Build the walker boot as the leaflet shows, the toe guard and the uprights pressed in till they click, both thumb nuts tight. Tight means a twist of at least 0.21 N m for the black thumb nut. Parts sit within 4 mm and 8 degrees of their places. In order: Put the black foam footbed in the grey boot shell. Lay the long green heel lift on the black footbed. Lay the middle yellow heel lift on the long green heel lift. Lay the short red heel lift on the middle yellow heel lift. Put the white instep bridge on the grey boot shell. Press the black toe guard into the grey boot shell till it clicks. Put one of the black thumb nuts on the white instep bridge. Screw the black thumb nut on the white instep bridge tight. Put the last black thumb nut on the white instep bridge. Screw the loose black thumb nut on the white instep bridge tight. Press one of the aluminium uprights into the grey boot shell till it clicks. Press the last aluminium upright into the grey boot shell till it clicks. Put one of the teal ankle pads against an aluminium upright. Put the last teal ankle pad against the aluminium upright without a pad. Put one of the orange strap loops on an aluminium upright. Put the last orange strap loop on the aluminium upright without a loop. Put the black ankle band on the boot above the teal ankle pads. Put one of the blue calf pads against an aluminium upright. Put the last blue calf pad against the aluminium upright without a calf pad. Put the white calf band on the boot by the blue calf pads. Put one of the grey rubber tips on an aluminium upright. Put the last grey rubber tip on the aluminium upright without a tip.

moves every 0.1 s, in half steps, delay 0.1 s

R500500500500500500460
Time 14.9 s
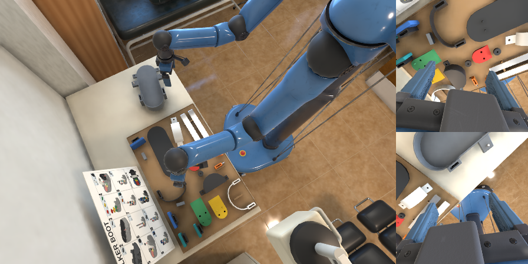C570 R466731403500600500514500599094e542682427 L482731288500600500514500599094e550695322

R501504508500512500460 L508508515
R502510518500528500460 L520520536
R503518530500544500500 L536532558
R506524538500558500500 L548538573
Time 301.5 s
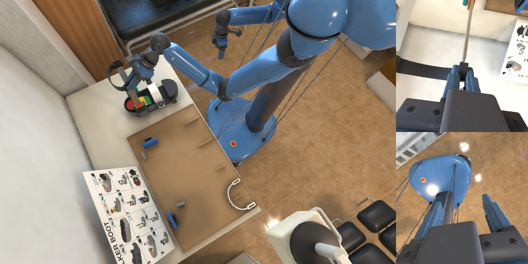C570 R529758459500600500483500599072e608696472 L427704373434567465546499411013e529707370

L498500500
hold
L498502500
L500506500
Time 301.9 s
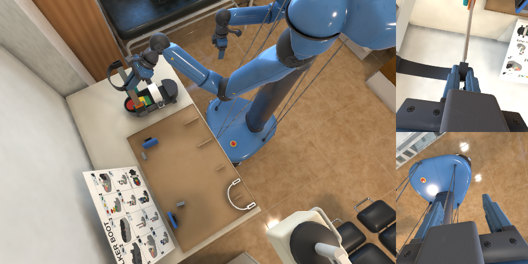C570 R529758459500600500483500599072e608696472 L427704373434567465546499411013e529707371

L500510500
L500512500
L500510500
L500512500500500500500
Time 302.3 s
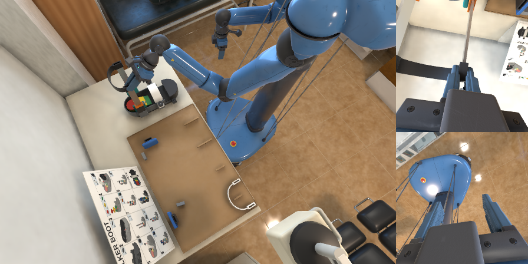C570 R529758459500600500483500599072e608696472 L427707373434567465546500411013e530708370

L500508500
L500504500
hold
hold
L500516500
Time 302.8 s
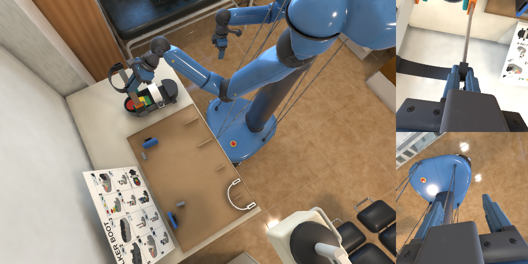C570 R529758459500600500483500599072e608696472 L427708373434567465546500411013e531708370

L500532500
L500546500
L500552500
L500558500
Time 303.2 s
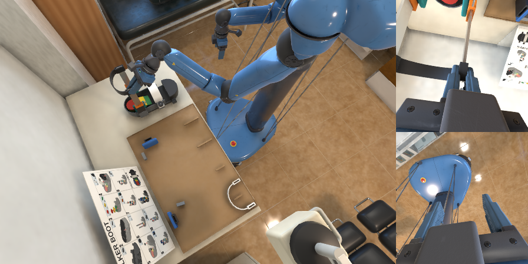C570 R529758459500600500483500599072e608696472 L427714373434567465546500411013e533709369

L500558500
L500558500
L500558500
L500552502
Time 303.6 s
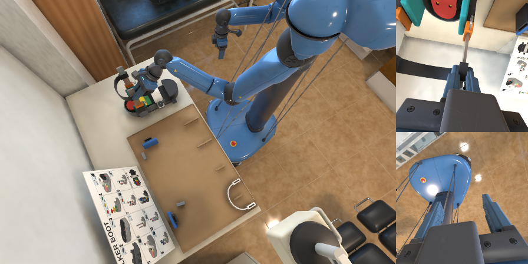C570 R529758459500600500483500599072e608696472 L427728373434567465546500411013e537711367

L500548502
L500538500
L500524500
L500514500
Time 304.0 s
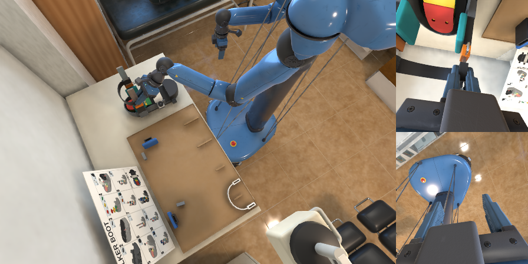C570 R529758459500600500483500599072e608696472 L427738373434567465546500411013e539712367

L500506500
L500502500
hold
hold
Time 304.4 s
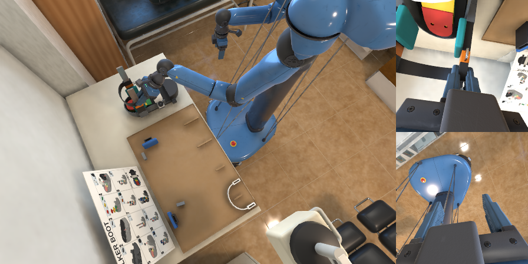C570 R529758459500600500483500599072e608696472 L427740373434567465546500411013e540712367

L500500500500500500514
L500500500500500500513
hold
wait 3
L507492505
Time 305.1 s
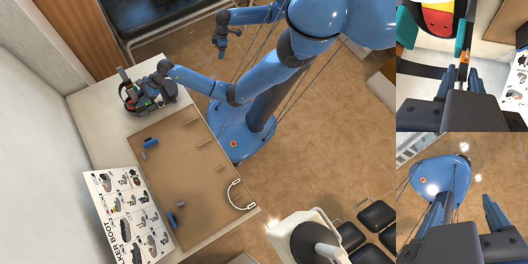C570 R529758459500600500483500599072e608696472 L427740373434567465546500411026e540712367

L521476512
L536460518
L549450525
L551448525
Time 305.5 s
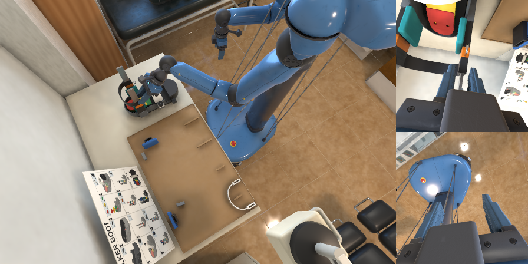C570 R529758459500600500483500599072e608696472 L431735375434567466546500411026e542713367

L548450519500500498500
L535466504500502498517
L518490482498502498500
L502518458498502498500
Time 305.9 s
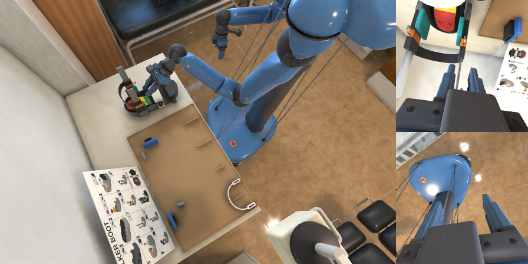C570 R529758459500600500483500599072e608696472 L441725379434567466545500411026e547714367

L485542435498504498500
L479556420
L481562412500502500500
L486566409500502500500
